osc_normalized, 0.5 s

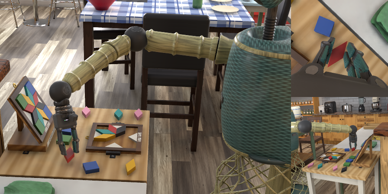R 803 219 67, -21 39 -89, 88 47 0, 37. Camera 440 1729 1021, 4 -90 -42, -100 -6 3

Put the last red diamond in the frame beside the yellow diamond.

[-0.410, -0.440, 0.125, -0.007, -0.006, -0.322, 0.52]
